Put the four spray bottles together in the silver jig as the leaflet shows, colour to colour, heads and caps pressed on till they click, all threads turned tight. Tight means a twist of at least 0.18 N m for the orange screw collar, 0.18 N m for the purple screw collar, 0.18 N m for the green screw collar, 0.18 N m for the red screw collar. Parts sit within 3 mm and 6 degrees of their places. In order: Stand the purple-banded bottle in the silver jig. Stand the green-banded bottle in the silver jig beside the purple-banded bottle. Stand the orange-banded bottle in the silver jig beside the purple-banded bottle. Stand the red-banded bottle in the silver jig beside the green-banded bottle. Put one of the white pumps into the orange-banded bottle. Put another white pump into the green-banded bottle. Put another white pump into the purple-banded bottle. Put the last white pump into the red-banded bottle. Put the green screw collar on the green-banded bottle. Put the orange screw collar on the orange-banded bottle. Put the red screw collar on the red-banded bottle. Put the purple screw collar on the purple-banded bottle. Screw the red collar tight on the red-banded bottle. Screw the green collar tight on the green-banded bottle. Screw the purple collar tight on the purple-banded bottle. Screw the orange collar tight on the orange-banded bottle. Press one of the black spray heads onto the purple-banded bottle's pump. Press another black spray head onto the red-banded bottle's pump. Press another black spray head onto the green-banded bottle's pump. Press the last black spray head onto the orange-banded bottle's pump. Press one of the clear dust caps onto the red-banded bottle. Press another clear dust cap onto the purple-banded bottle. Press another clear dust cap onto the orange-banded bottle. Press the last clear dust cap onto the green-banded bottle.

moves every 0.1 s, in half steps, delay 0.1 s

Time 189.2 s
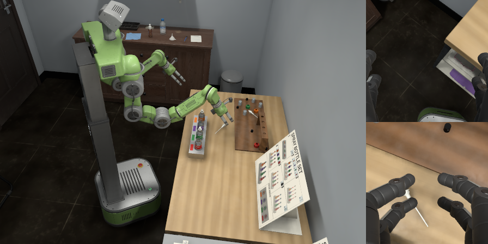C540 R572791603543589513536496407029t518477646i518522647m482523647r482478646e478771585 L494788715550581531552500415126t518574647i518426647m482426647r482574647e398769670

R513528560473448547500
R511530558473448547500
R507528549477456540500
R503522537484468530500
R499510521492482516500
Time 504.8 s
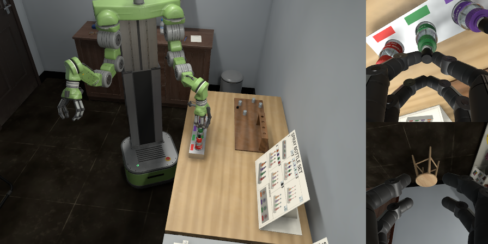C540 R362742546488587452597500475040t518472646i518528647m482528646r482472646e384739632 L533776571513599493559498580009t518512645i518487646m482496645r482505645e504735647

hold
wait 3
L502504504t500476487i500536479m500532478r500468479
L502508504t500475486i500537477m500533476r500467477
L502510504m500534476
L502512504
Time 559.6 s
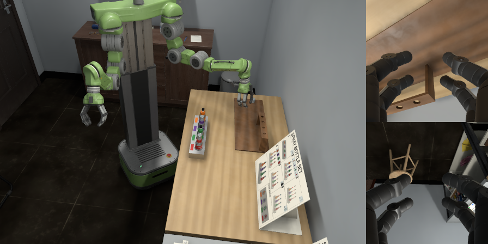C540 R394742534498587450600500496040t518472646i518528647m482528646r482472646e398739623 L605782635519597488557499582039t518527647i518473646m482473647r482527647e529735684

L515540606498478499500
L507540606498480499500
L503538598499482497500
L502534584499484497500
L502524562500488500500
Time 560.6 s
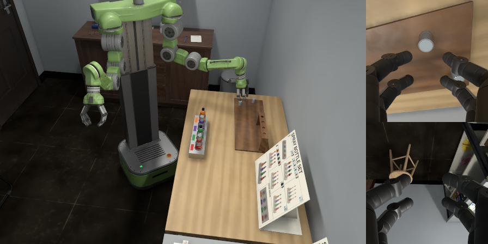C540 R394742534498587450600500496040t518472646i518528647m482528646r482472646e398739623 L608795668524597491538499592039t518527647i518473646m482473647r482527647e521745699

hold
hold
L497498501
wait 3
L497514501e497496501
L497528501
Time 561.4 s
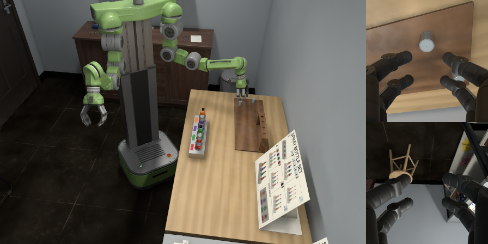C540 R394742534498587450600500496040t518472646i518528647m482528646r482472646e398739623 L608796667524597491538499592039t518527647i518473646m482473647r482527647e520745699

L496532502
L497530501
L499526502
L499518502
hold
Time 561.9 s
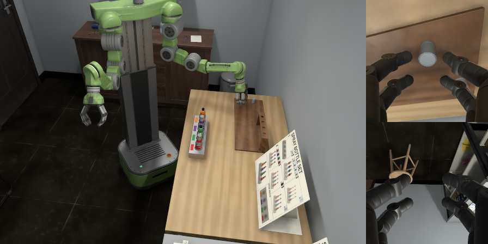C540 R394742534498587450600500496040t518472646i518528647m482528646r482472646e398738623 L607804667524597491538499592039t518527647i518473646m482473647r482527647e520747699

hold
L499498502
Lt500497500i500502500m500503500r500497500
Lt500494500i500504500m500505500r500495500
hold
Lt500494500i500504500m500505500r500495500
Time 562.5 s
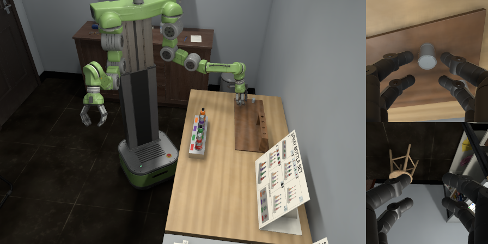C540 R394742534498587450600500496040t518472646i518528647m482528646r482472646e398738623 L607804667524597491538499592031t518522647i518476646m482477647r482523647e520747699

Lt500494500i500504500m500505500r500495500
Lt500495500i500504500m500505500r500495500
Lt500494500i500504500m500505500r500495500
Lt500499500i500501500m500505500r500495500
Li500499500m500505500r500495500
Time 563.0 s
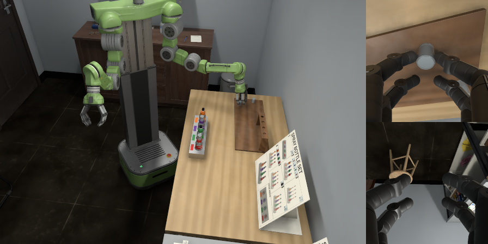C540 R394742534498587450600500496040t518472646i518528647m482528646r482472646e398738623 L607804667524597491538499592021t518516647i518479647m482484647r482516647e520747699

Lm500505500r500495500
Lm500505500r500495500
Lm500505500r500495500
Lm500505500r500495500
Lm500505500r500495500
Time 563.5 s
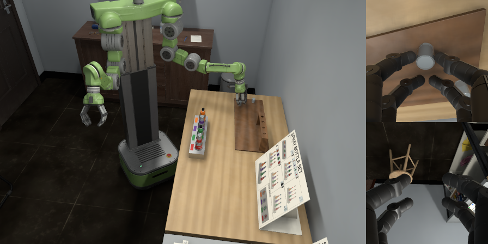C540 R394742534498587450600500496040t518472646i518528647m482528646r482472646e398738623 L607804667524597491538499592023t518517647i518478647m482491647r482509647e520747699

Lt500498500m500502500r500497500
Lt500495498i500506498m500505497r500495497
Lt500491496i500512496m500510494r500490494
Lt500492497m500509495r500491495
Li500511497m500509496
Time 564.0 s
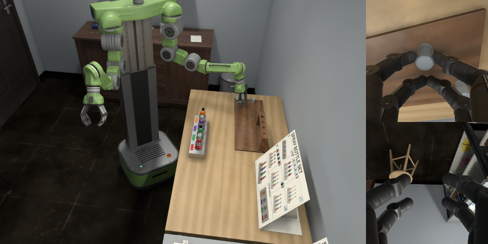C540 R394742534498587450600500496040t518472646i518528647m482528646r482472646e398738623 L607804667524597491538499592019t518514646i518479646m482494645r482506645e520747699

hold
Li500511497r500491496
Lm500509496
Lt500492497m500510496
Li500512497r500490496
hold
L499496502i500513496m500511495r500489495
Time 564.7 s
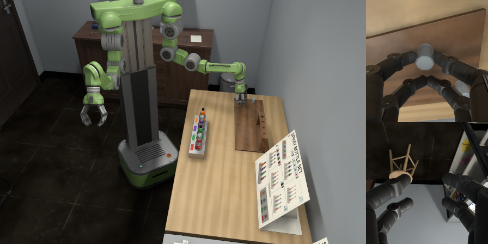C540 R394742534498587450600500496040t518472646i518528647m482528646r482472646e398738623 L607804667524597491538499592019t518514646i518480646m482494646r482506646e520747699

L499484502t500491497
L498470499
L495452492500502500500i500513495
L489436479500506500500
L478432451499514502500t500490496i500515495m500513494r500487494
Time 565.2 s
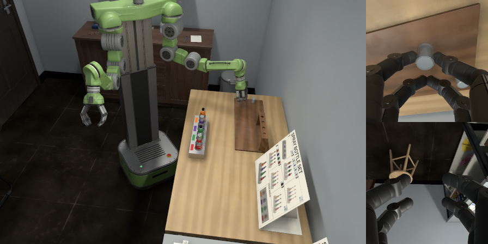C540 R394742534498587450600500496040t518472646i518528647m482528646r482472646e398738623 L606794665524597490540499592018t518514647i518480646m482495646r482506646e520744699

L468436426499520502500i500514495
L460440416500522500500
L455442413500524500500
L447446415499526502500
L439450420497526501500
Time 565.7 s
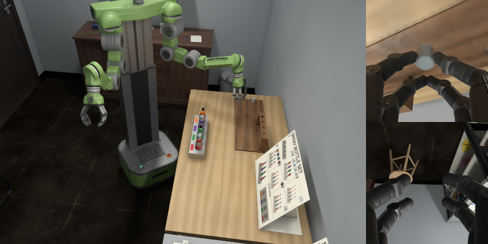C540 R394742534498587450600500496040t518472646i518528647m482528646r482472646e398738623 L597779645522597486556499583018t518514647i518480646m482495646r482506646e519738693

L431456425497526501500
L425460428499526502500
L416468434499526502500
L409476439499526502500
L404482446499526502500
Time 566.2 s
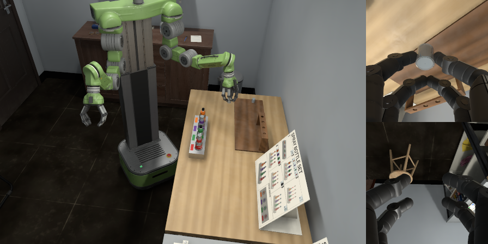C540 R394742534498587450600500496040t518472646i518528647m482528646r482472646e398738623 L574768623517596480576500565018t518514647i518480646m482495646r482506646e511733687

L400488452499526502500
L395496461499526502500
L393500467499524502500
L404502473499522502500
L420504481499518502500
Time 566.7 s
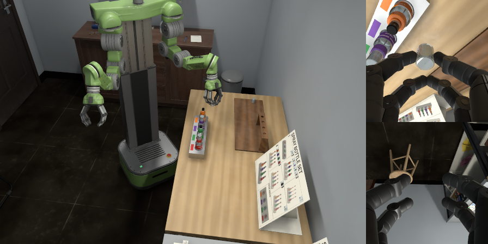C540 R394742534498587450600500496040t518472646i518528647m482528646r482472646e398738623 L548767613513596476588500547018t518514647i518480646m482495646r482506646e502735688

L445506487499512502500
L468504494499508502500
L487500499
hold
hold
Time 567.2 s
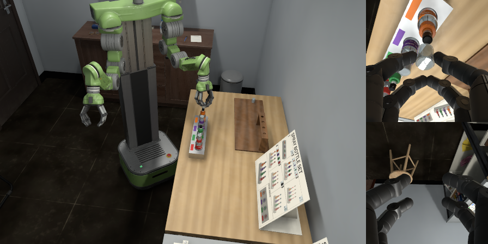C540 R394742534498587450600500496040t518472646i518528647m482528646r482472646e398738623 L537768610511596474592500540018t518514647i518480646m482495646r482506646e498737689

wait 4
L501500503
hold
hold
hold
Re501498498 L498508511t500483492i500524490m500521488r500478488e499514502
L498516515t500475486i500536481m500532477r500467477
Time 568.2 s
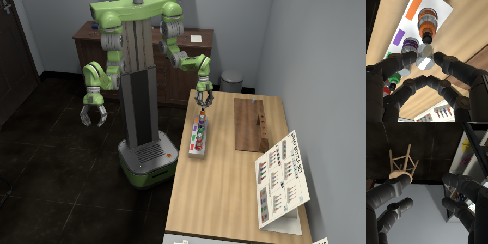C540 R394742534498587450600500496040t518472646i518528647m482528646r482472646e398738623 L537768610510596475592501540018t518514646i518480646m482495646r482506645e498739689

L499522513t500474485i500537479m500534476r500466476
L500524507t500474486i500538479m500535476r500466476
L500528504
L501526503m500534476
L501522503
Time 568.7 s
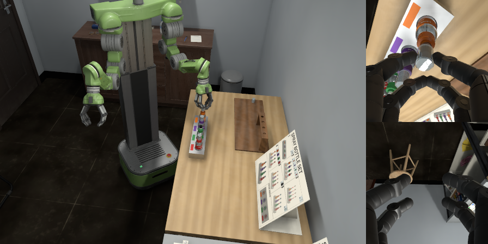C540 R394742534498587450600500496040t518472646i518528647m482528646r482472646e398738623 L537775612510596475592501540016t518513646i518481646m482496645r482505645e497743692

L499518502
L499516502
L501514503
L501518503
L501522503
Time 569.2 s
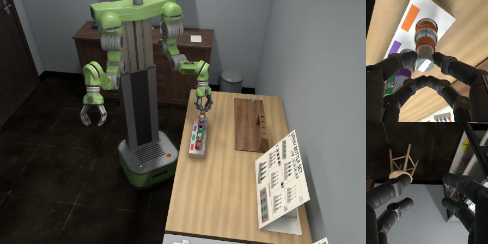C540 R393742534498587450600499496040t518472646i518528647m482528646r482472646e398738623 L537778612511596474592501540016t518513646i518481645m482496645r482505645e497744692

L501522503
L501524503
L500520500
L500514500
L502506501
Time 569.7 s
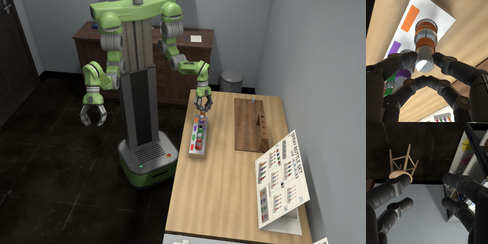C540 R393742534498587450600499496040t518472646i518528647m482528646r482472646e398738623 L537778612511596474592501540016t518513646i518481645m482496645r482505645e497744692

L501500503
L501500503
L499500502
hold
hold
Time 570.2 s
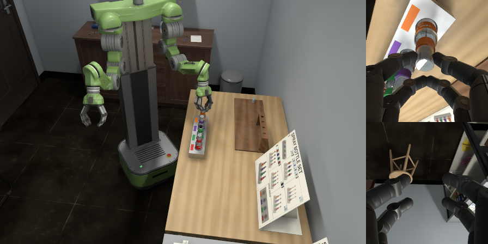C540 R394742534498587450600500496040t518472646i518528647m482528646r482472646e398738623 L537778612510596475592501540016t518513646i518481645m482496645r482505645e497744692

Lt500480490i500529486m500527483r500473483
Lt500493497i500511496m500510495r500490495
Lt500501500i500500501m500499500r500501500
Lt500501500i500499500m500499500r500501500
Lt500501500i500499500m500499500r500501500
Lt500502500i500499500m500499500r500501500
Lt500506500i500495500m500493500r500507500
Lt500513500i500487500m500482500r500517500
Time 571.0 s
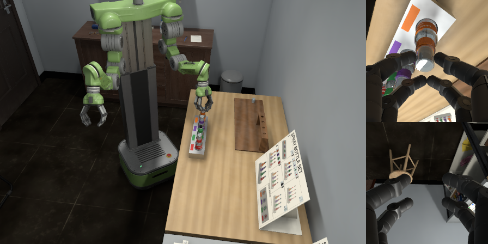C540 R394742534498587450600500496040t518472646i518528647m482528646r482472646e398738623 L537778612510596475592501540024t518517646i518478646m482492646r482509646e497744692

Lt501510500i500489500r500517500
Lt501505501i500495501m500487501r500512501
L501496503i500501501
L501486503t500499500i500504500
Re501498498 L502474504i500505500r500501500e507500488
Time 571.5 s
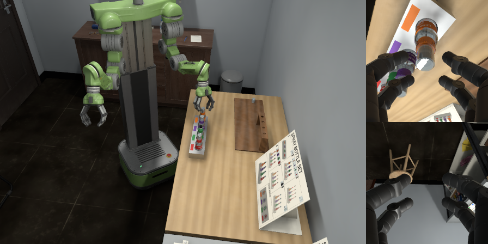C540 R394742534498587450600500496040t518472646i518528647m482528646r482472646e398738623 L537777612510596474592501540041t519527647i518470647m482474647r482525647e497743692

L517464506500496500500r500501500
L539462513500490500500t500501500i500502500m500499500r500501500
L574478525502484501500r500501500
L601498534502478501500
L614504540500474500500
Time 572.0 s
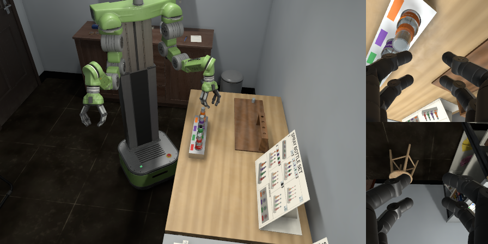C540 R393742534498587450600499496040t518472646i518528647m482528646r482472646e398738623 L552771616513596476586501550038t519527646i518473647m482473647r482527647e503741689

L615508543500474500500
L613510546500472500500
L610512550499472497500
L607514555499472497500
L604516557501470498500
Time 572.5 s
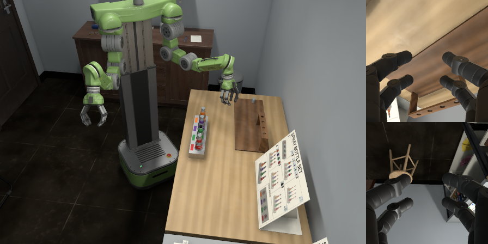C540 R394742534498587450600500496040t518472646i518528647m482528646r482472646e398738623 L583774628517597480571502570038t519527646i518473647m482473647r482527647e516739687

L600520562501470498500
L597524567499470497500
L593528574500468496500
L588530578502468497500
L582534581501468498500
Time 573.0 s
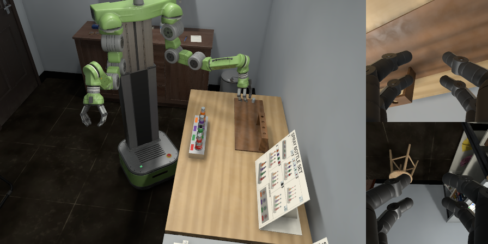C540 R394742534498587450600500496040t518472646i518528647m482528646r482472646e398738623 L609781647522597487548501588038t519527646i518473647m482473647r482527647e529739689

L578536583501468498500
L570540588501470498500
L562540590501470498500
L553538582502472497500
L542532568500478496500
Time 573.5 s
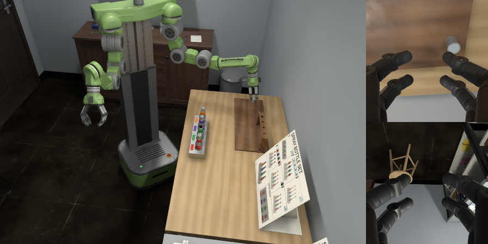C540 R394742534498587450600500496040t518472646i518528647m482528646r482472646e398738623 L628791670524597495522500598038t519527646i518473647m482473647r482527647e539739695

L527522547499484497500
L514512530501490498500
L505504515
L500502504
hold
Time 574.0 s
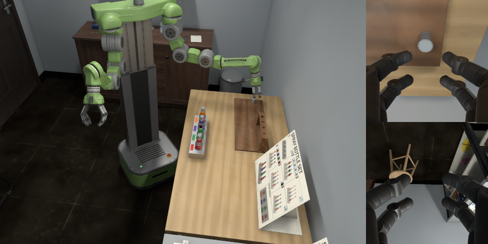C540 R394742534498587450600500496040t518472646i518528647m482528646r482472646e398738623 L633795677525597497514500599038t519527646i518473647m482473647r482527647e542739698

hold
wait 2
L498498499
L497498498
hold
hold
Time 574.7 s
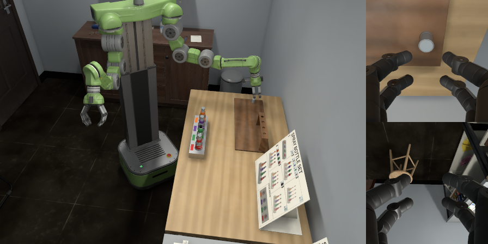C540 R394742534498587450600500496040t518472646i518528647m482528646r482472646e398738623 L633795677525597497514500599038t519527646i518473647m482473647r482527647e542739698

hold
L496512502e498494499
L496526502
L497532501
L497532501
L497524501
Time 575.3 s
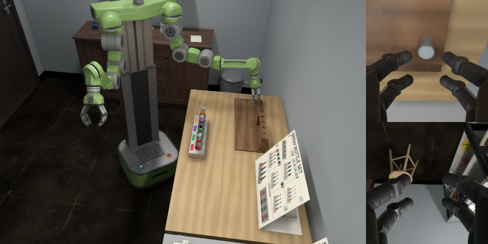C540 R394742534498587450600500496040t518472646i518528647m482528646r482472646e398738624 L632801677525597497514500599038t519527646i518473647m482473647r482527647e542740698

L497516501
L499508502
hold
hold
Lt500498500i500503500m500503500r500497500
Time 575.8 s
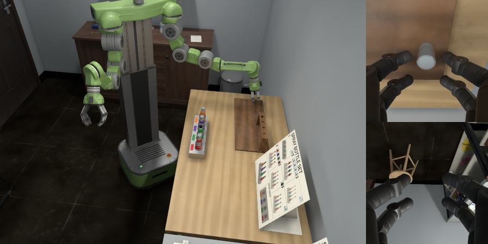C540 R394742534498587450600500496040t518472646i518528647m482528646r482472646e398738624 L632804677525597497514500599038t519527646i518473647m482473647r482527647e542741698

Lt500495500i500506500m500505500r500495500
L497498501m500505500r500495500
Lt500495500i500506500m500505500r500495500
Lt500495500i500506500m500505500r500495500
Lt500495500i500506500m500505500r500495500
Lt500495500i500506500m500505500r500495500
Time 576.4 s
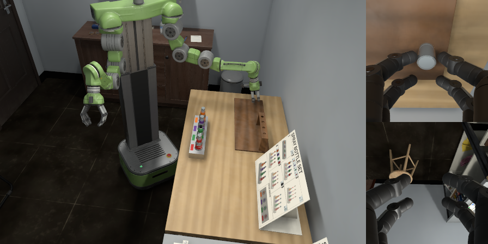C540 R394742534498587450600500496040t518472646i518528647m482528646r482472646e398738624 L632804677525597497514500599022t519519646i518481647m482480647r482519647e541741698

Lt500501500i500501500m500505500r500495500
Lm500505500r500495500
Lm500505500r500495500
Lm500506500r500495500
Lm500506500r500495500
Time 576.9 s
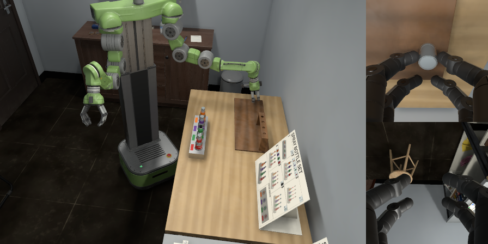C540 R394742534498587450600500496040t518472646i518528647m482528646r482472646e398738624 L632804677525597497514500599023t519520647i518482647m482488647r482512647e541741698

Lm500506500r500494500
Lm500506500r500494500
Lt500497499i500506498m500504498r500497498
Lt500493498i500512496m500508495r500492495
Lt500492497i500512495m500509494r500491494
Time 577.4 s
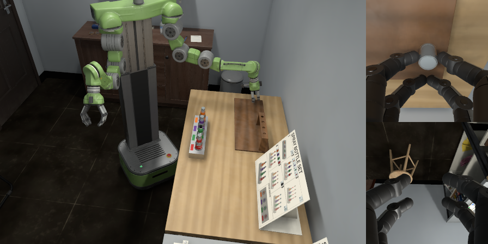C540 R394742534498587450600500496040t518472646i518528647m482528646r482472646e398738624 L632804677525597497514500599021t519520647i518483647m482494647r482507647e541741698

Li500511496
Lt500492497m500509496r500491496
hold
hold
L497484501
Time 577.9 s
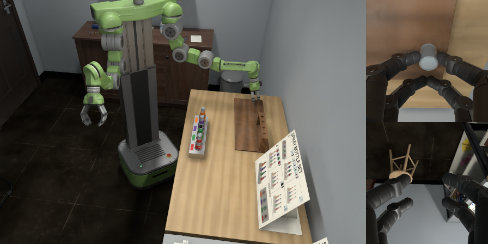C540 R394742534498587450600500496040t518472646i518528647m482528646r482472646e398738624 L632804677525597497514500599019t519519646i518485646m482494645r482506645e541741698

L497468501
L491450492500502500500
L479438480500506500500
L458440458500512500500
L437450438500518500500t500490497i500513495m500511495r500489495
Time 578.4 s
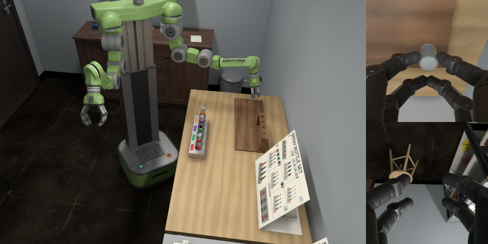C540 R394742534498587450600500496040t518472646i518528647m482528646r482472646e398738624 L628792672526597496519500598019t519519646i518485646m482494645r482506645e538738696

L427454424500522500500t500489496i500514494m500513494r500488494
L425456420500524500500r500487494
L424458422499524502500
L424462422499524502500
L425464420499524502500
